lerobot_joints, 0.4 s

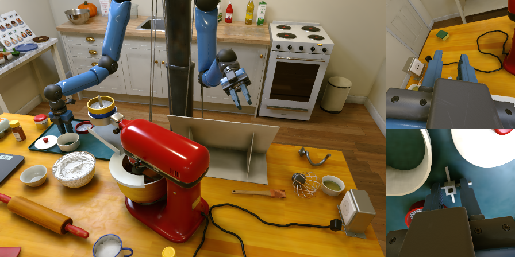R joints 15 21 72 0 -93 -25, 545 -344 23, 0 0 -100, 16 -99 0, 30. L joints 32 6 130 0 -66 -35, 533 493 361, 80 49 -34, 26 -80 -54, 27. Torso joints 838. Base. Camera 1335 587 837, -76 -26 -60, -33 94 1
{"right_j1.pos": 15.4, "right_j2.pos": 20.9, "right_j3.pos": 72.2, "right_j4.pos": 0.1, "right_j5.pos": -93.2, "right_j6.pos": -24.9, "right_grip.pos": 32, "left_j1.pos": 31.5, "left_j2.pos": 5.9, "left_j3.pos": 130.0, "left_j4.pos": 0.0, "left_j5.pos": -66.0, "left_j6.pos": -34.8, "left_grip.pos": 29, "t1.pos": 837.7, "forward.pos": 0.0, "left.pos": 0.0, "turn_left.pos": 0.0}

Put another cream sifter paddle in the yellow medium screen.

{"right_j1.pos": 15.4, "right_j2.pos": 20.9, "right_j3.pos": 72.2, "right_j4.pos": 0.1, "right_j5.pos": -93.2, "right_j6.pos": -24.9, "right_grip.pos": 0, "left_j1.pos": 31.5, "left_j2.pos": 6.0, "left_j3.pos": 130.0, "left_j4.pos": 0.0, "left_j5.pos": -66.1, "left_j6.pos": -34.8, "left_grip.pos": 29, "t1.pos": 837.7, "forward.pos": 0.0, "left.pos": 0.1, "turn_left.pos": 0.0}
